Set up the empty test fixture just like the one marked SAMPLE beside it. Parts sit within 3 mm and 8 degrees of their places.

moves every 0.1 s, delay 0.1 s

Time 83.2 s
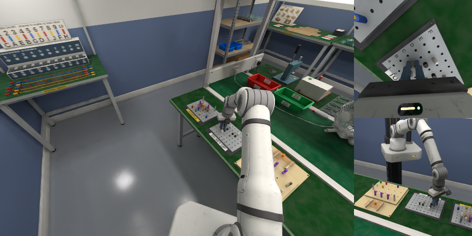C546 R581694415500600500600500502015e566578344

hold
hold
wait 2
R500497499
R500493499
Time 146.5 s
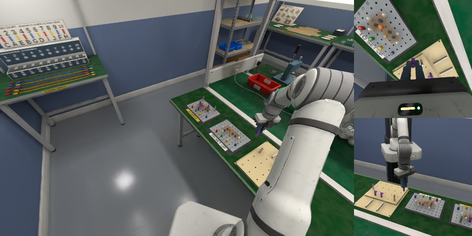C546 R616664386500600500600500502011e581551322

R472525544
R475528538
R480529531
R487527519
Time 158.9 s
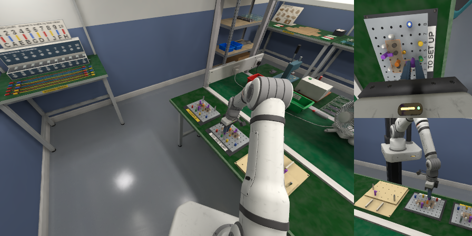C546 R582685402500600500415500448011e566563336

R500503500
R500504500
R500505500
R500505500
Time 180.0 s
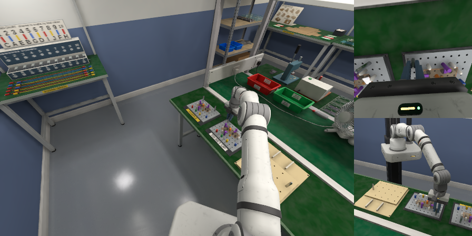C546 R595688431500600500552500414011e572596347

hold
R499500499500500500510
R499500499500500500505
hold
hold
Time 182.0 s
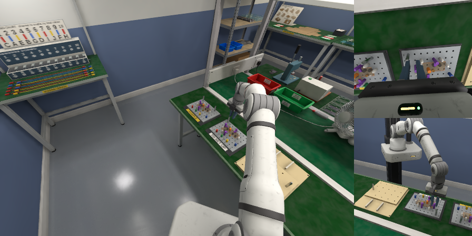C546 R598678423500600500552500415016e574577341

R521499449500500500505
R522499448
R523499447
R523499448
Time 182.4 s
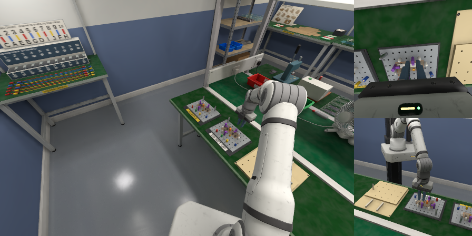C546 R607677402500600501552501414021e580562331

R522500448
R522500448
R522500448
R523499448
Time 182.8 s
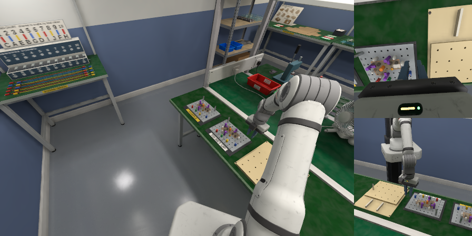C546 R616677381500600501552501414021e585553321

R523499448
R522500448
R522500448
R522500448
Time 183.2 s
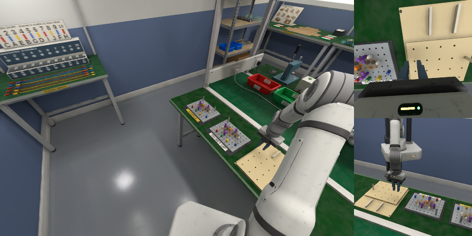C546 R625677361500600501552501414021e591547311

R523499448
R522500448
R523500449
R522501449
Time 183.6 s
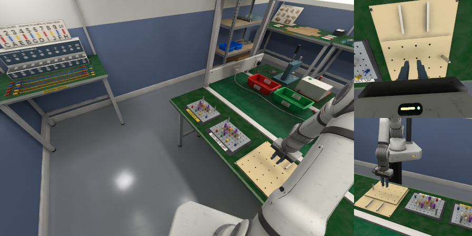C546 R634677340500600501552500414021e597542300

R521502452
R517504460
R513506470
R508507483
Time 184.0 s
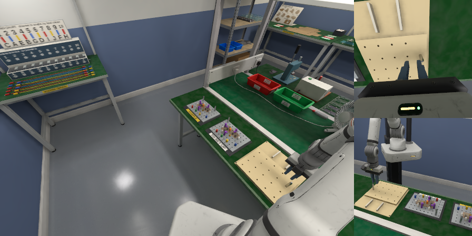C546 R642679322500600501552500414021e603541292

R503507492
R501506498
R500503499
R500501500500500501500
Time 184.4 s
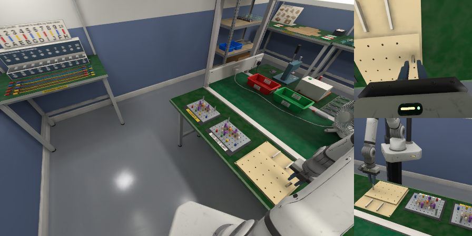C546 R644681318501600500552500414021e604543292

hold
R500500500
hold
hold
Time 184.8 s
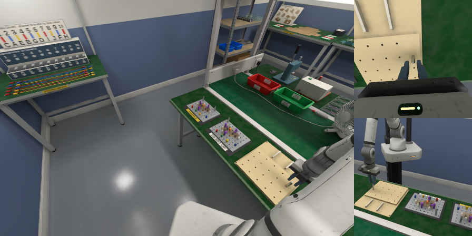C546 R644681318500600500552500414021e605543292

R500502500
R499505500
R499509500
R499511500
R500512500
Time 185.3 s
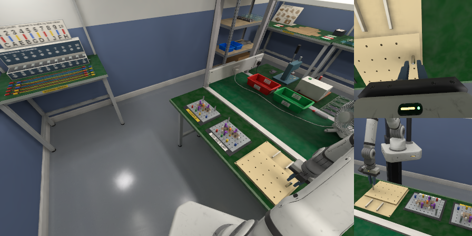C546 R643684318500600500552500414021e606545293

R500511500
R500509499
R500505500
hold
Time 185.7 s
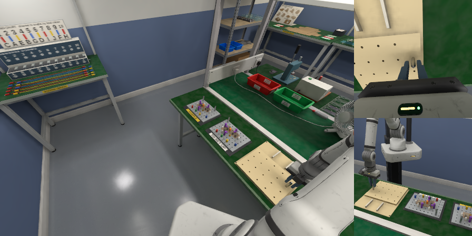C546 R643688318500600500552500414021e608547294

hold
R500500500500500500479
hold
hold
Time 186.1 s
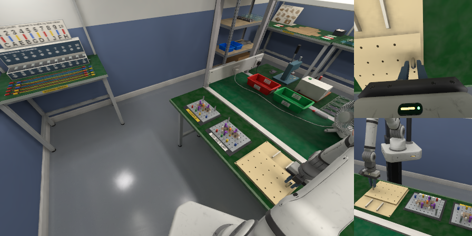C546 R643688318500600500552500414012e608547294

hold
hold
hold
R500497500
R500494500
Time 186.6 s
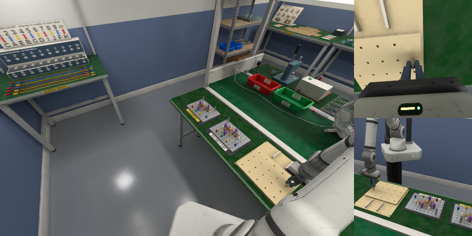C546 R643688318500600500552500414011e608547294

R500489500
R499485501
R497484507
R494486516
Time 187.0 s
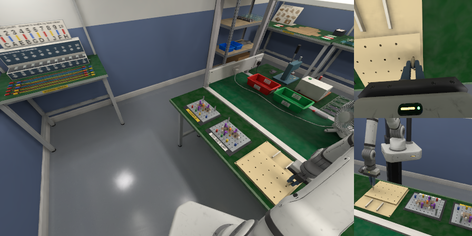C546 R643683319500600500552500414011e605544293

R490490529
R486494540
R482498547
R481499550500500500500
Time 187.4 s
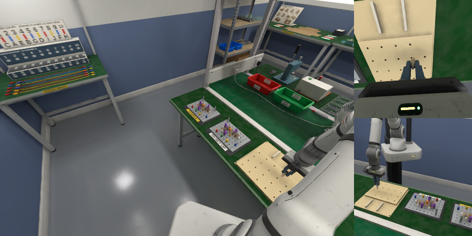C546 R638680334500600500552500414011e600544300

R481500552
R481500552
R481500552
R481499552
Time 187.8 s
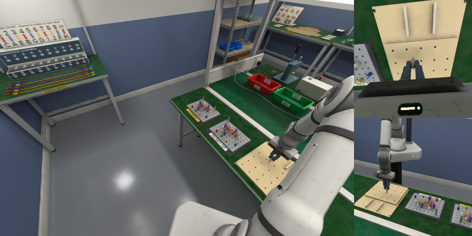C546 R630680355500600500552500414011e594548311

R481499551
R481500551
R481500551
R481500552
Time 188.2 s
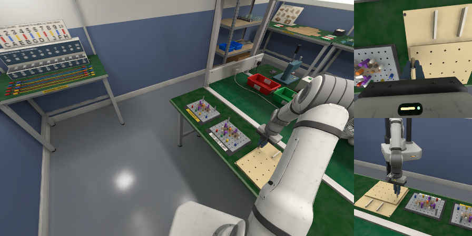C546 R622680375500600500552500414011e589555321

R481500551
R482502548
R485505540
R489507530
